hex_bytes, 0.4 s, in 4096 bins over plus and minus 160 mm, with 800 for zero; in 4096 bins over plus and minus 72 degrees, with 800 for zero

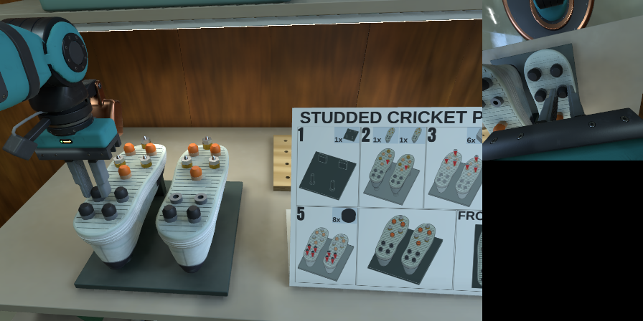R -259 317 409, 0 100 0, -100 0 5, 20. Base. Camera 478, -3 55 83, 100 5 0

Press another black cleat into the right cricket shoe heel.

7FA8007B68027FB800E05800800800
